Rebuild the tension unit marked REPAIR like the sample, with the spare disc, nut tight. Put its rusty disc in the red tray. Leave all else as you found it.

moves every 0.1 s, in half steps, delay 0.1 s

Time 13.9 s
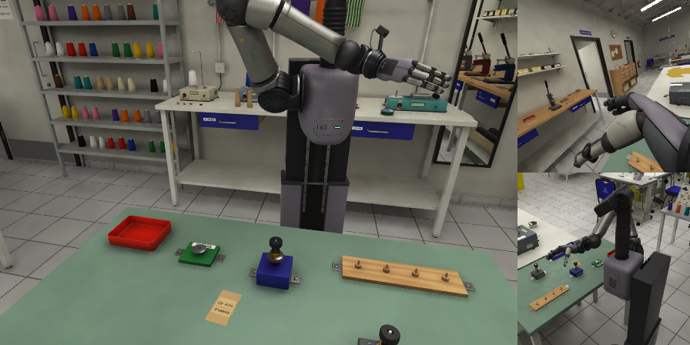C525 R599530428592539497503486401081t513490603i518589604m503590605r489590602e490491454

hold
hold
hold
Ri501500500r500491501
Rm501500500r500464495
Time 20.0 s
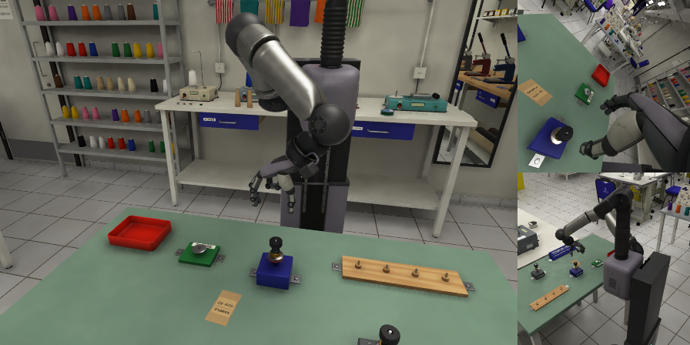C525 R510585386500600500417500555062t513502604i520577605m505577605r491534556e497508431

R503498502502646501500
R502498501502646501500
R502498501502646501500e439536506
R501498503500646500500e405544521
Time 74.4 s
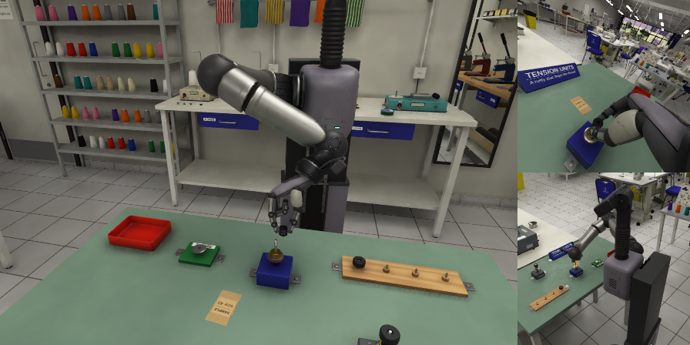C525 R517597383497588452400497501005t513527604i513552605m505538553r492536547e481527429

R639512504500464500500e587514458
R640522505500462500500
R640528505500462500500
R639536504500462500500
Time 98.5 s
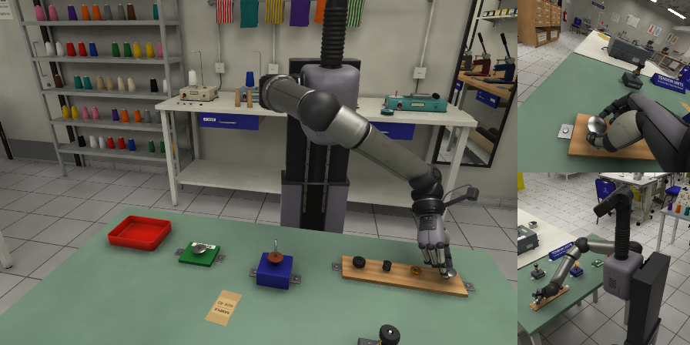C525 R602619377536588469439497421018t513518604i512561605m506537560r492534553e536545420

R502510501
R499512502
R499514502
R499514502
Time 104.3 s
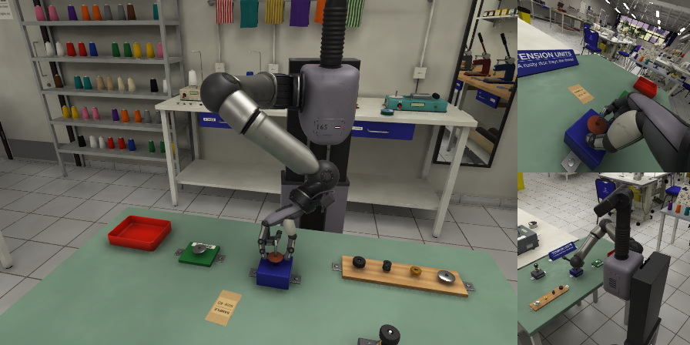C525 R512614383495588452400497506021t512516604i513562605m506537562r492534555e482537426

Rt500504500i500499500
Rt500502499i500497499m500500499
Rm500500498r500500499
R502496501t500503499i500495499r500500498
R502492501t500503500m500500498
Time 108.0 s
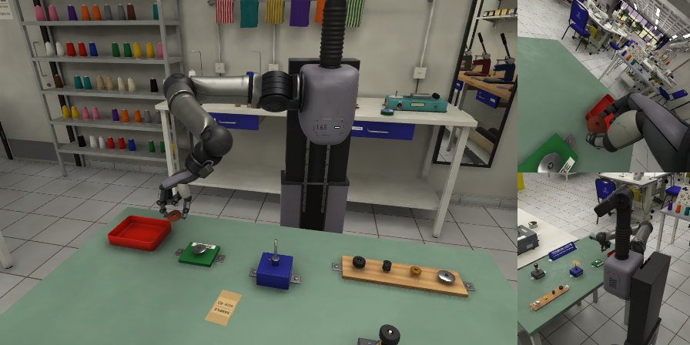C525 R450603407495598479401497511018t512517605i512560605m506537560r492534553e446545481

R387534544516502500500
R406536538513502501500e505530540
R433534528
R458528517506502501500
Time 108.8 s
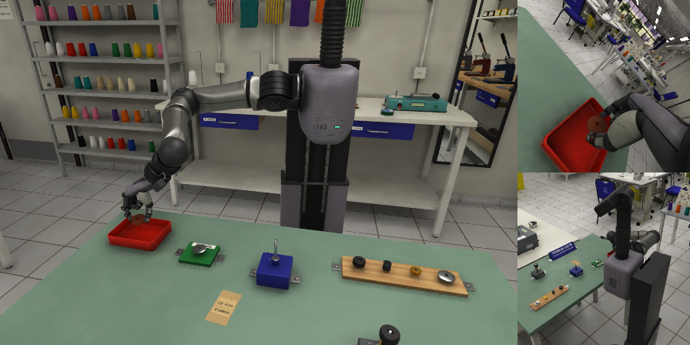C525 R426612416496599490401497513018t512517605i512560605m506537560r492534553e446556492

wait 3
R503498499
hold
hold
R503504499
R501512498
R500528500
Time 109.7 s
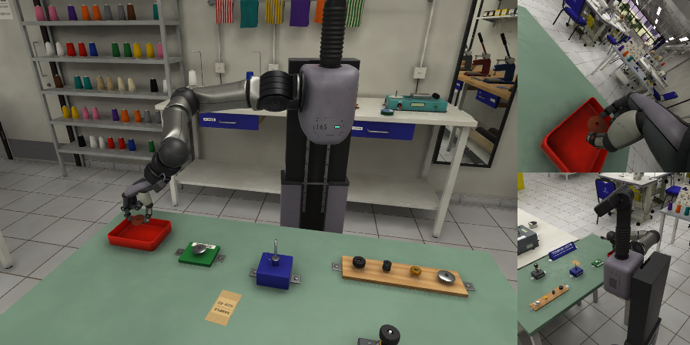C525 R426613416495599490401497513018t512517605i512560605m506537560r492534553e446556492

R499540502
R498550503
R497554505
R498546503
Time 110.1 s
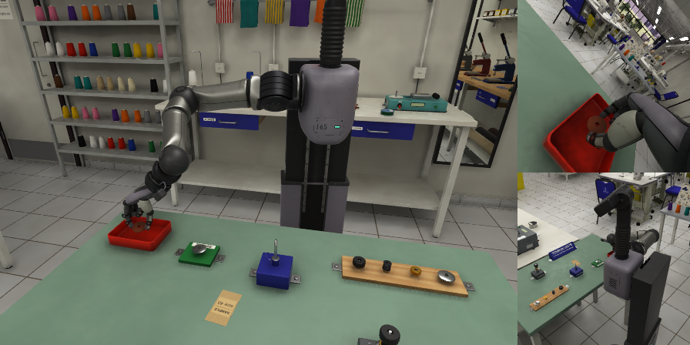C525 R426619416495599491401497513018t512517605i512560605m506537560r492534553e446554491

R500534504
R502518501
hold
R502502501
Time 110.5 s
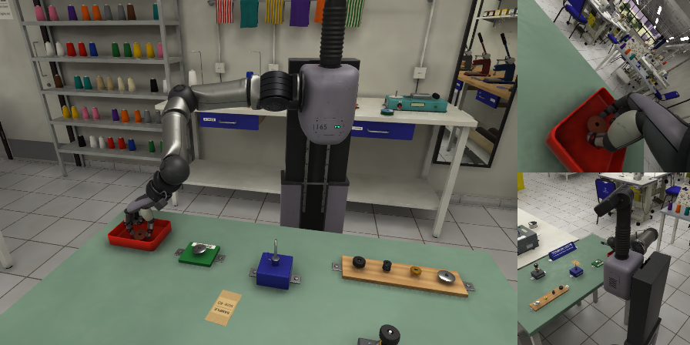C525 R426624417495599490401497513018t512517605i512560605m506537560r492534553e446553488

hold
hold
Rt500502500i501498500
R503494499t500499500i500499500
R503488499t500498500i500502500
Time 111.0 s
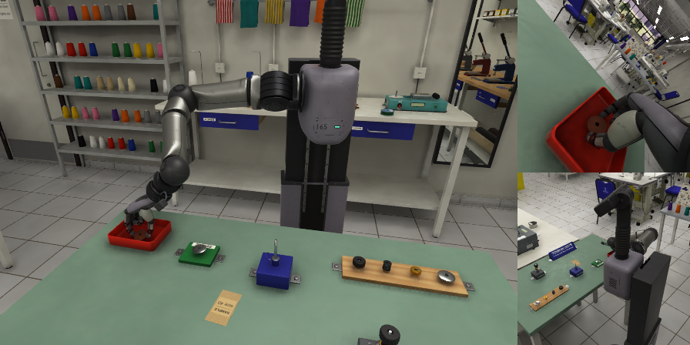C525 R426625417495599490401497513019t512517605i513560605m506537560r492534553e446553488

R503480499t500497500i500503500
R502464501t500496500i500504500
R505450499t500494500i500507500m500500501r500500501
R528444491494506503500m500500502
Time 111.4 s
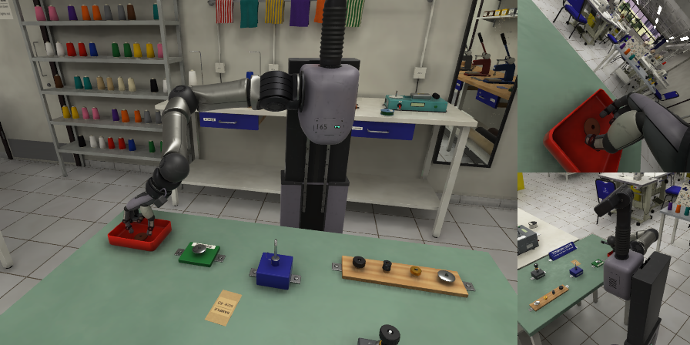C525 R426622417495599491401497513024t512514605i512564605m506537560r492534553e446554489

R556450479486514504500r500500502
R588462468477522508500m500500502
R612472458472528509500
R625484455469532510500
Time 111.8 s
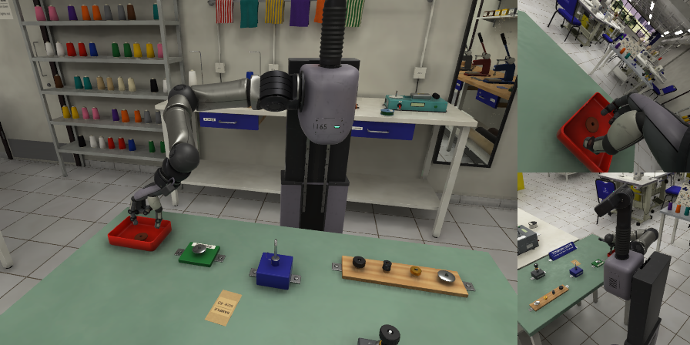C525 R434614414492598483402496521030t512510605i512568605m506537562r492534555e446553489

R631492453468534512500
R633502454468534512500e540426346
R632510456469534510500
R617522461472530509500
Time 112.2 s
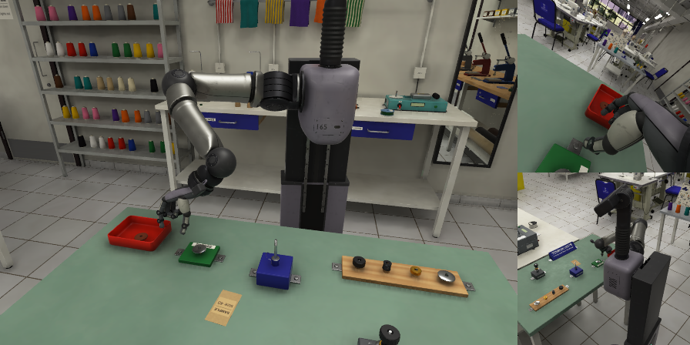C525 R453613406482593470408494538030t512510605i512568605m506537562r492534555e448540470

R597532468476524505500
R565542480484516504500
R536546490
R515542497
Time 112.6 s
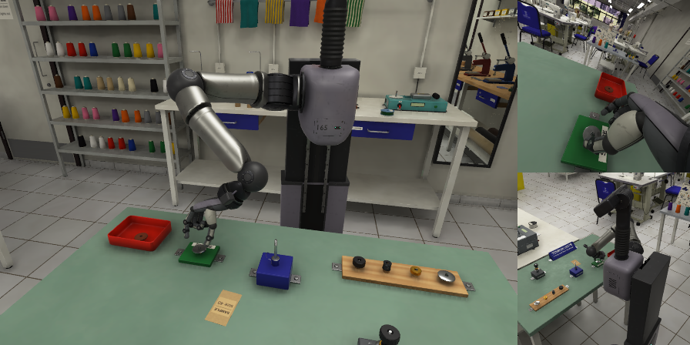C525 R466618401474589462413496550030t512510605i512568605m506537562r492534555e457537450

R504532500
hold
hold
hold
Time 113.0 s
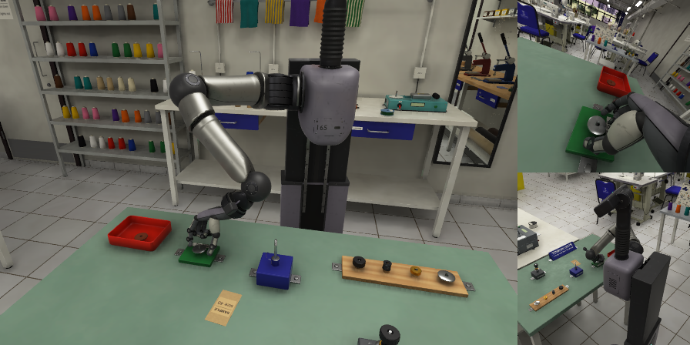C525 R467623401474588461414497551030t512510605i512568605m506537562r492534555e459539446

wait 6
Rt500505500i500495500
hold
Rt500505500i500495500
Rt500505500i500495500
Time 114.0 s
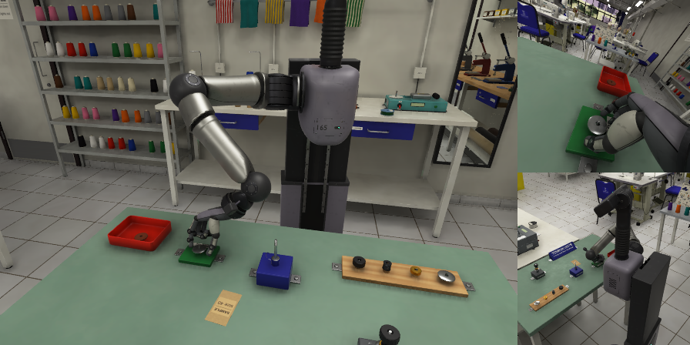C525 R467623401474588461414497551026t512513605i512565605m506537562r492534555e459539446

Rt500505500i500495500
Rt500504500i500495500
Rt500505500i500495500
Rt501504499i501496499
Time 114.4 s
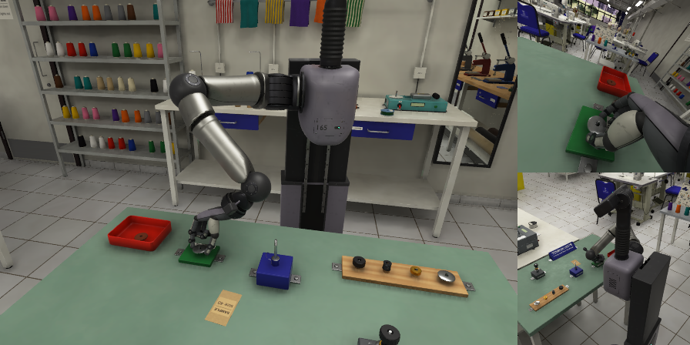C525 R467623401474588461414497551019t512517605i512560606m506537562r492534555e459539446

Rt501507498i501493498m500500497r500500498
hold
Rt500508499i501492499r500500497
Rt500508499m500500497
Rr500500498
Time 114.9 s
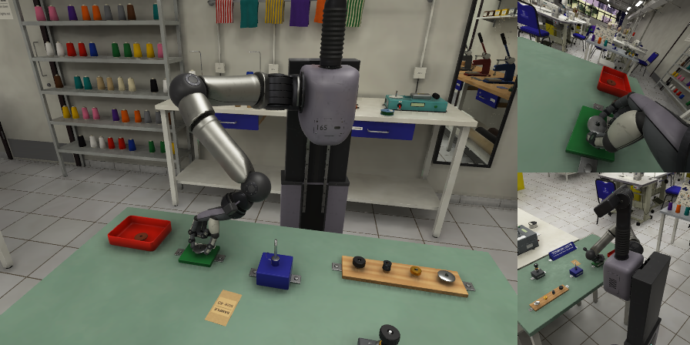C525 R467623401474588461414497551017t513518604i513559605m506537560r492534553e459539446

hold
Rm500500497r500500498
hold
hold
R501494503m500501499r500501498
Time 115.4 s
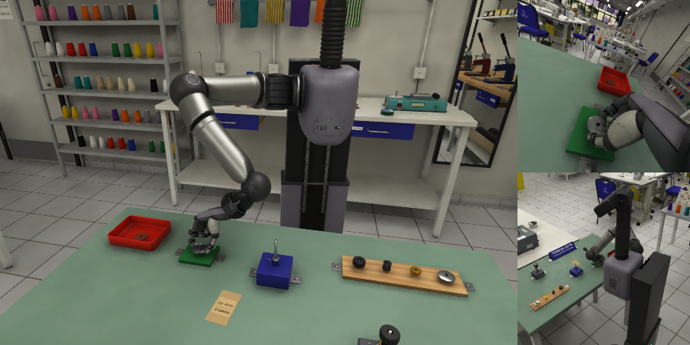C525 R467623401474588461414497551017t512518604i513559606m506537555r492534550e459539446

R501488503
R502474501
R504462500
R511448497500496500500
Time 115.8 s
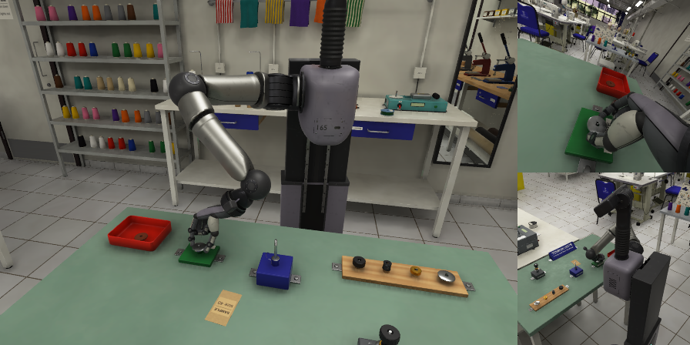C525 R467621401474588461414497551018t512518604i513559606m506538554r492535548e459539446

R522434494500494500500
R544426484500486500500
R571422474500478500500e513470489
R593426463500470500500e528466472
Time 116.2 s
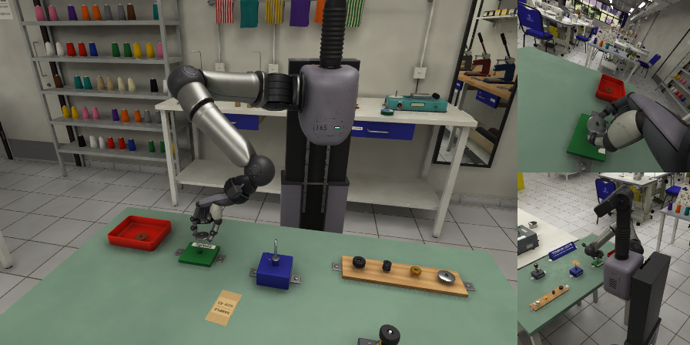C525 R471611399476588460412497547018t512518604i513559606m506538554r492535548e458535449

R607434458500466500500e540468458
R617448454500464500500
R622458453500462500500
R624468454500460500500
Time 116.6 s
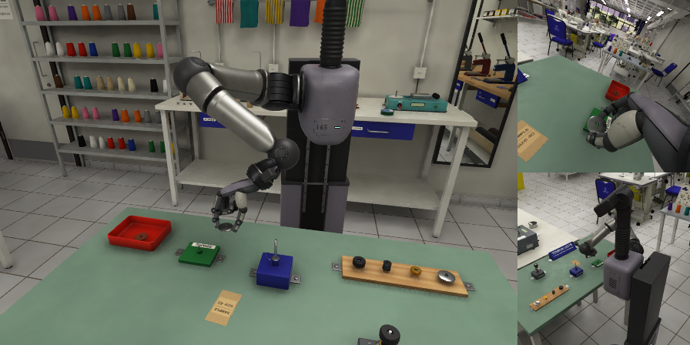C525 R487602393483588456405497531018t512518604i513559606m506538554r492535548e463530443

R621480454500460500500
R609492459500466500500
R591506467500472500500
R564514477500480500500
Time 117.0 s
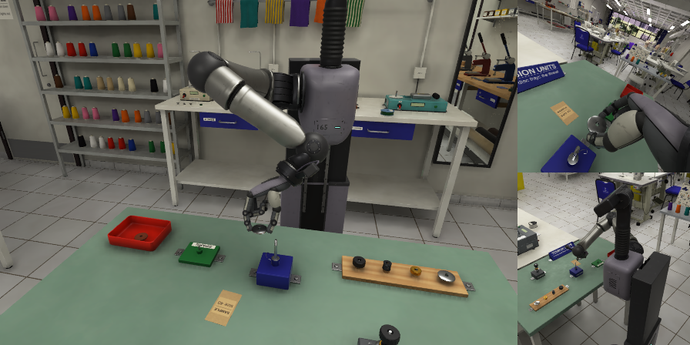C525 R505599386492588454401497511018t512518604i513559606m506538554r492535548e474526434

R540518486
R522514494
R510508499498496499500
R504502500
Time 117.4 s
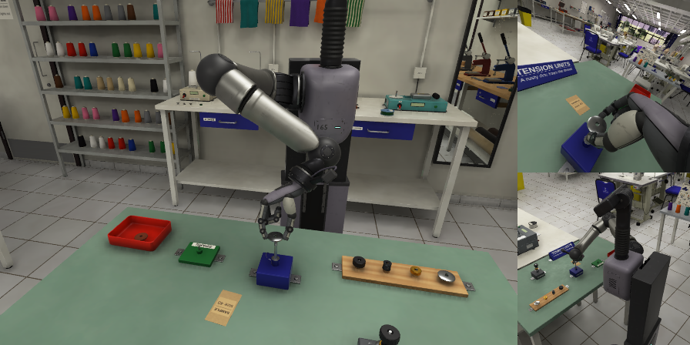C525 R511601383495588453400497505018t512518604i513559606m506538554r492535548e480527430

hold
R502498501500500500500
hold
R502498501
R502500501
hold
R502506501t502508499r500501500
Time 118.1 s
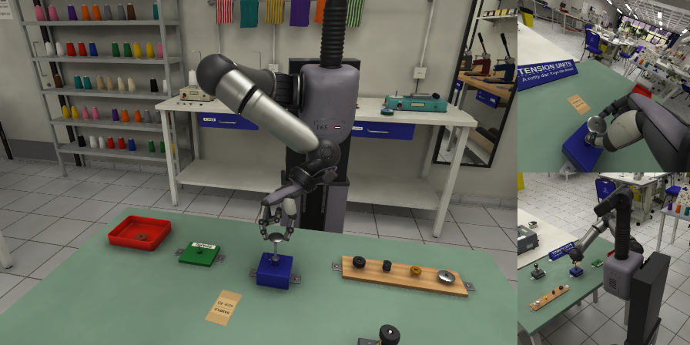C525 R512602383496588453400497504018t512518604i513559606m506538554r492535548e480527430

R502508501
hold
hold
hold
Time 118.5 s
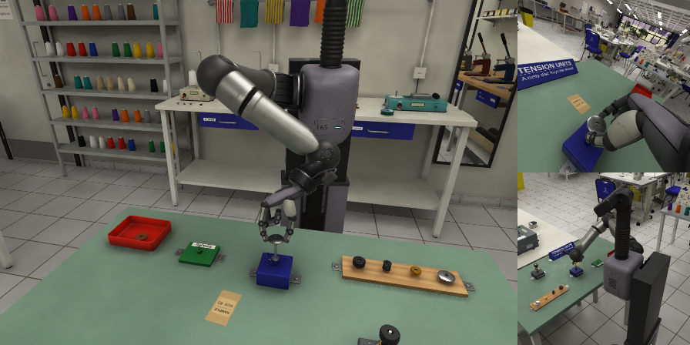C525 R511603383496588453400497504018t514518605i513559606m506538554r492536548e480528429

hold
R502504501
R502508501
R502518501
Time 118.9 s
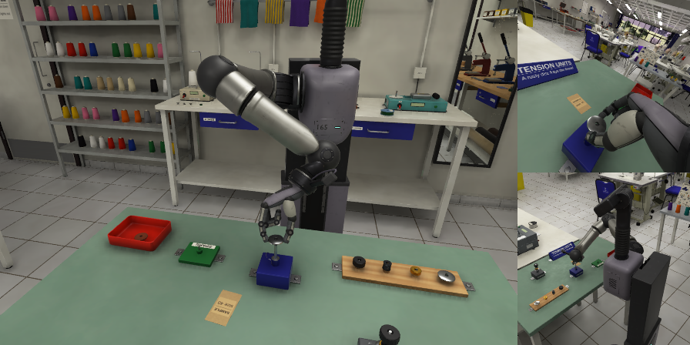C525 R511603383496588453400497504018t514518605i513559606m506538554r492536548e480528429

R502526501t500508498
R502534501
R502538501
R501540503
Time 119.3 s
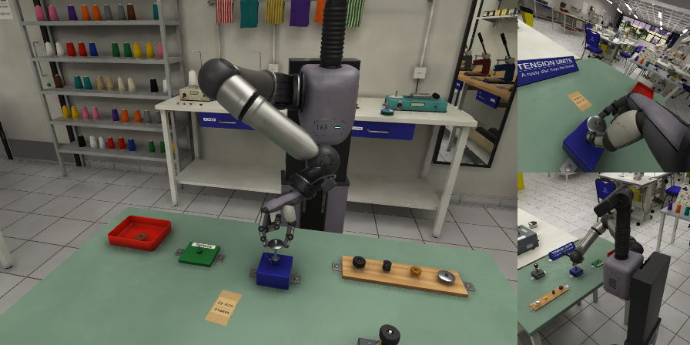C525 R511607383496588453400497504018t513518604i513559606m506538554r492536548e481530428

R502538501e506530490
R502530501
R502522501
R502512501
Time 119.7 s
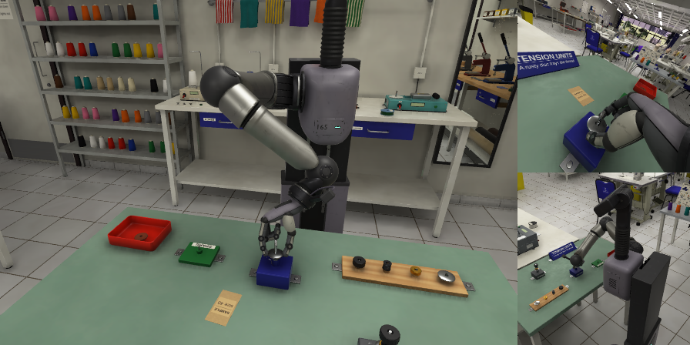C525 R511613383495588453400497504018t513518604i513559606m506538554r492536548e482534427

hold
Rt500507499
hold
hold
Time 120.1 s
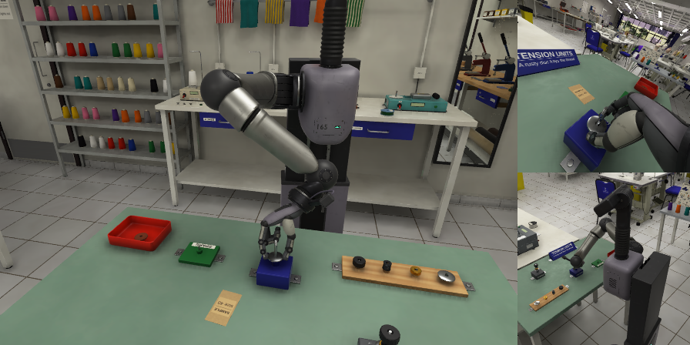C525 R511614383496588453400497504018t513518604i513559606m506538554r492536548e482535426

Rt500504499i500496499
R502494501t500501500i500501500
R502486501t500499500i500502500
R502476501t500497500i500503500
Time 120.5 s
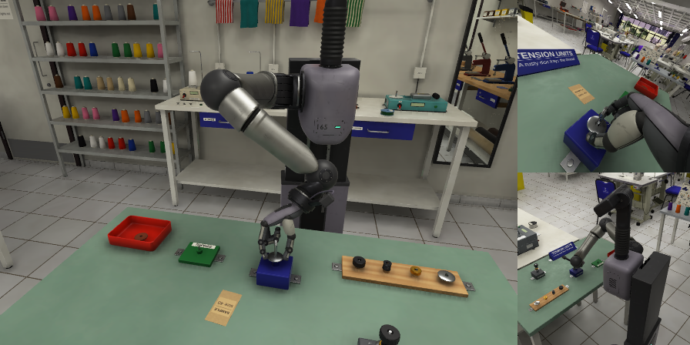C525 R511614383496588453400497504019t513517604i513560606m506538554r492536548e482535426

R502460501t500496500i500504500
R502444501t500494500i500506500m500499502r500499502
R502430501t500496500m500499504r500499504
R508424502500498500500t500498500m500500505r500499505
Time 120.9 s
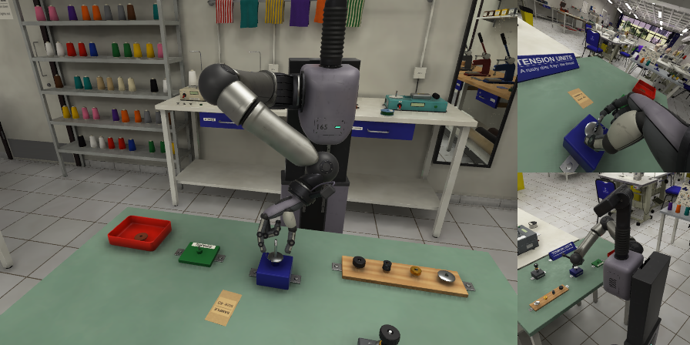C525 R511608383496588453400497504026t513513604i513566606m506537556r492535549e481532428

R534436501500490500500m500500505r500499504
R568454498500480500500r500499503
R602474494498470499500m500500503
R627488492497464501500
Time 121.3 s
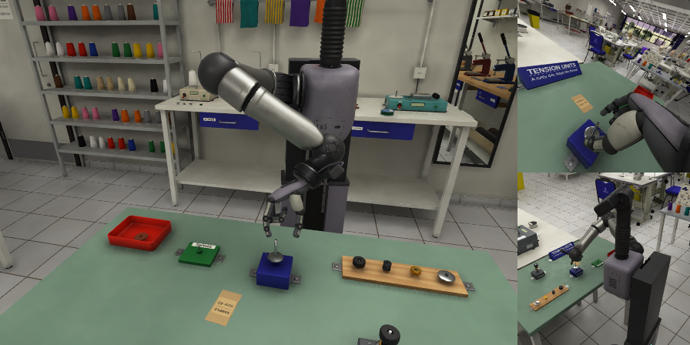C525 R517599383499588453400498498028t513511604i513567606m506537561r492534554e481527429

R640500493496458500500r500500501e579506463
R647506493497456498500
R647510493497456498500
R647512493497456498500
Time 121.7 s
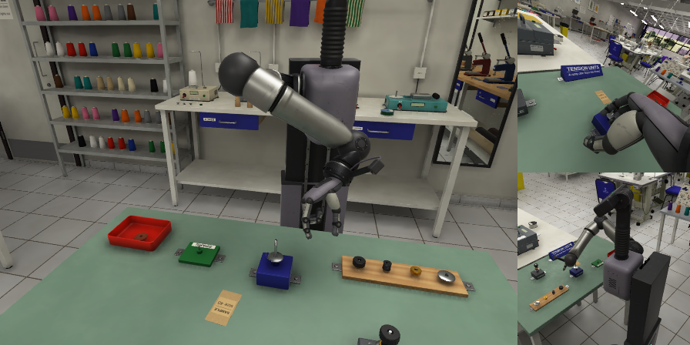C525 R538599381509587452403498477028t513511604i513567606m506537562r492534555e493526424

R647516493497456498500
R646520494498454499500
R646522492497456498500
R645524493497456498500
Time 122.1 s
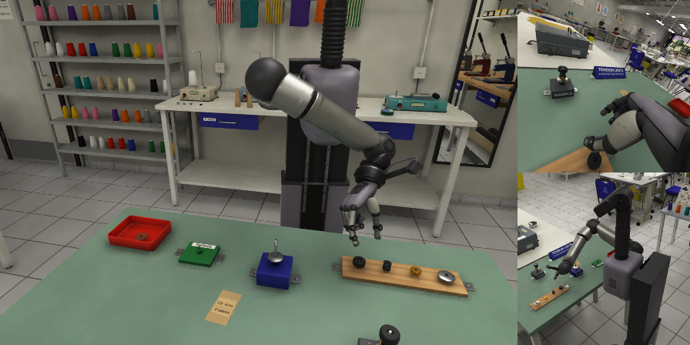C525 R560601380520587454411497455028t513511604i513567606m506537562r492534555e507529420

R646528492497456498500
R643532492497456498500
R640538493497456498500e583546500
R633546494497458498500
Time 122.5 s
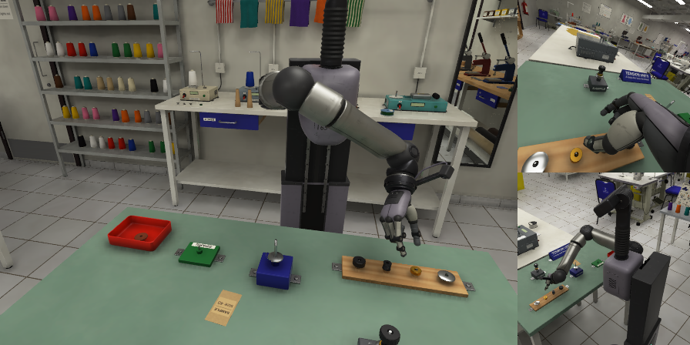C525 R583606378531586459423497436028t513511604i513567606m506537562r492534555e521533418

R611556495499466497500
R585564496499474497500
R552564498498484499500
R526560499
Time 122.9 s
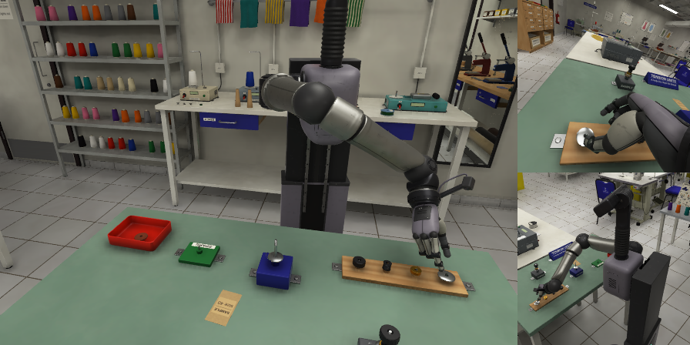C525 R600615378538585465436497423028t513511604i513567606m506537562r492534555e533541419

R509548501
R503534502
R502520501
hold
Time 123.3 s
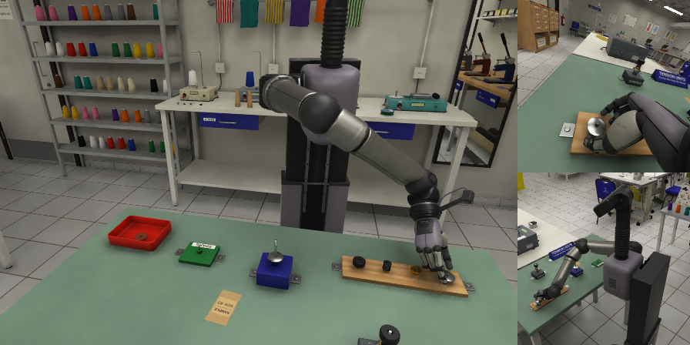C525 R602622377539585465438497422028t513511604i513567606m506537562r492534555e537547420

hold
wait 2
R499498502
Rt500504500i500496500
Rt500505500i500495500
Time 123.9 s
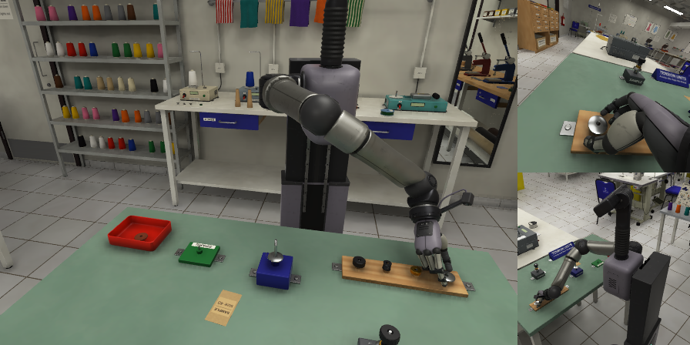C525 R602623377539585465438497422028t513511604i513567606m506537562r492534555e537548420

Rt500505500i500495500
Rt500504500i500494500
Rt500504500i500494500
Rt500504500i500494500
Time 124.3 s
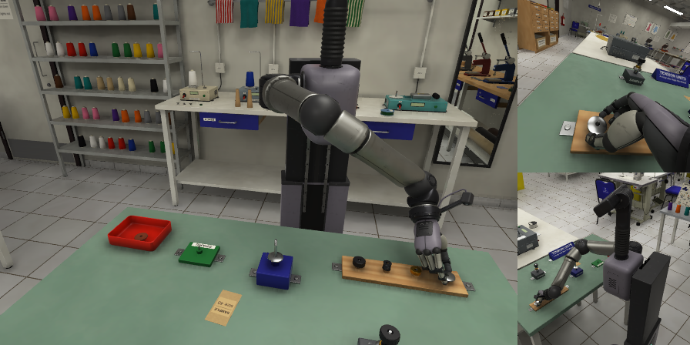C525 R602623377539585465438497422020t513517605i513561606m506537562r492534555e537547420

Rt500501499i500497499
Rt500506499i501493498m500500498r500500498
Rt500507499i501492498m500500497
Rt500508499r500500497
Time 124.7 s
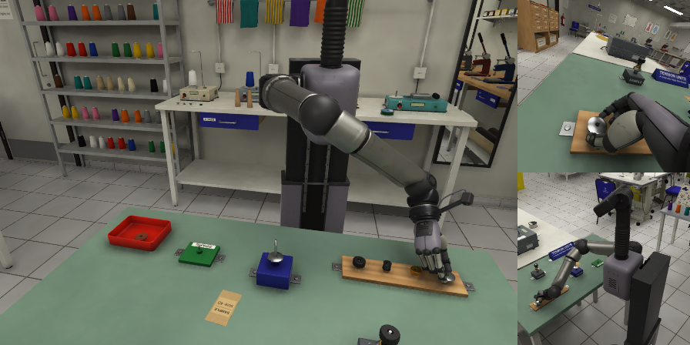C525 R602623377539585465438497422018t513517604i513559605m506537561r492534555e537547420

Rm500500497
Rr500500498
Rm500500497r500500498
hold
Rt501507499m500500497r500500498
hold
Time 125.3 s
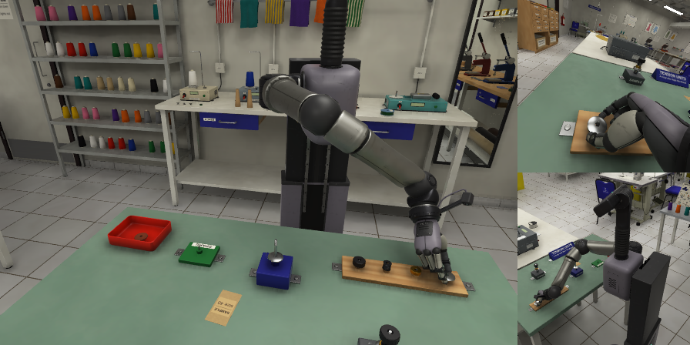C525 R602623377539585465438497422018t513518604i512559605m506537557r492534551e537547420

R500494500
R500488500m500500499r500501499
R500474500
R497462501
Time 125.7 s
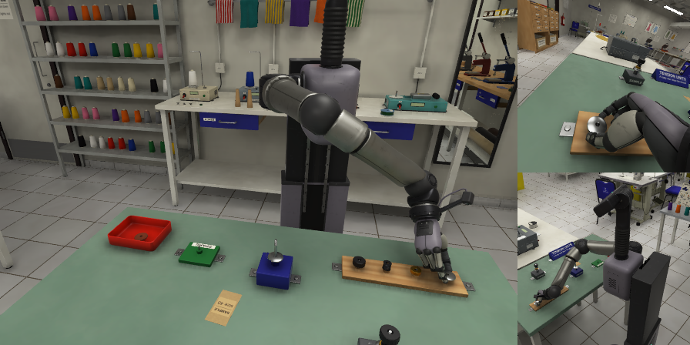C525 R602622377539585465438497422018t513518605i512559605m506537555r492534549e537547420

R485448503500504500500
R466438506500510500500r500501499
R433434508500520500500
R404434510500528500500
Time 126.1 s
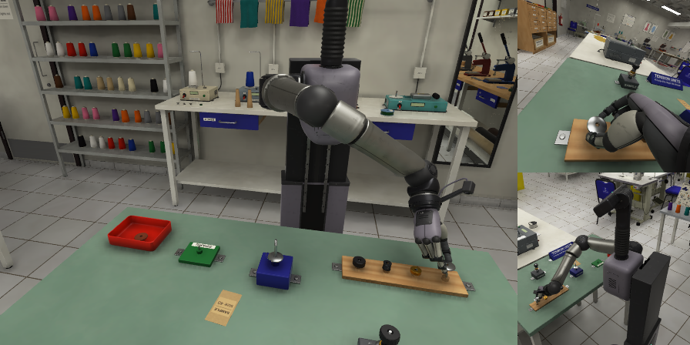C525 R599614378538585464436497424018t513518605i512559605m506537554r492535548e534542419

R381442510500536500500
R367448511500540500500
R360456511500544500500e408464500
R357464512500544500500
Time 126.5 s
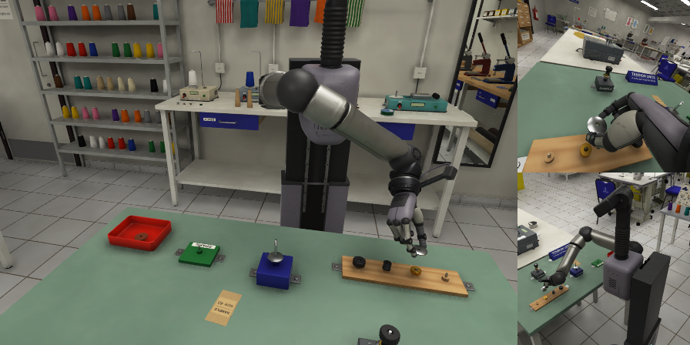C525 R582606379532585458423497436018t513518605i512559605m506537554r492536548e523534418

R355470511502546501500
R355474511502546501500
R355476511502546501500
R354480513500544500500
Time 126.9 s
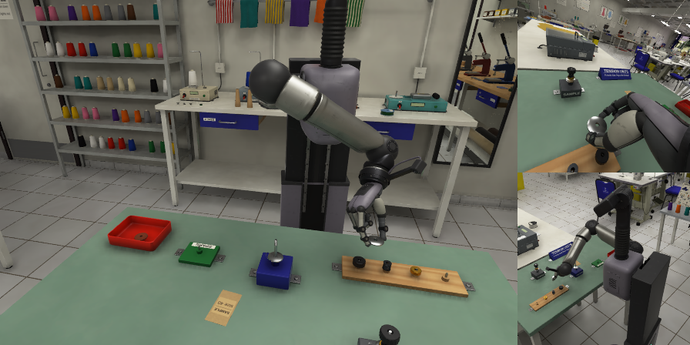C525 R559601380521585452410498456018t513518605i512559605m506537554r492536548e509529419

R352484512499544502500
R352488512499546502500
R355492511499546502500e411498534
R360498511502544501500
